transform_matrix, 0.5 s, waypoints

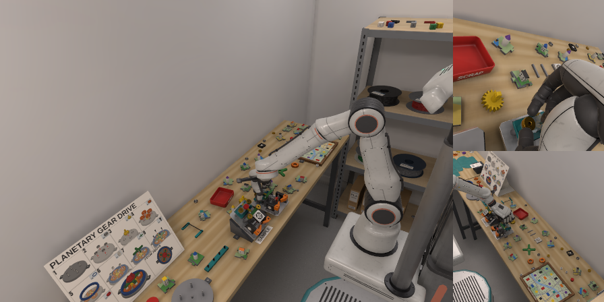R 580 26 60, -1 -1 -100, 68 -73 0, 11, tips 24 43 155, 25 89 156, 9 62 102, -14 57 90, -30 56 82. Base. Camera 3 916 1004, 54 -65 -54, -80 -60 -8
matrix: 0.731 0.682 -0.006 0.580 0.682 -0.732 -0.009 0.026 -0.011 0.002 -1.000 0.060; gripper: 0.011; thumb: 0.024 0.043 0.155; index: 0.025 0.089 0.156; middle: 0.009 0.062 0.102; ring: -0.014 0.057 0.090; little: -0.030 0.056 0.082
base: 0.000 0.000 0.000

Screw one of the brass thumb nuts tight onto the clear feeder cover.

matrix: 0.261 0.965 -0.004 0.579 0.965 -0.261 -0.003 0.025 -0.004 -0.003 -1.000 0.060; gripper: 0.010; thumb: 0.024 0.044 0.154; middle: 0.009 0.062 0.104; ring: -0.014 0.057 0.092
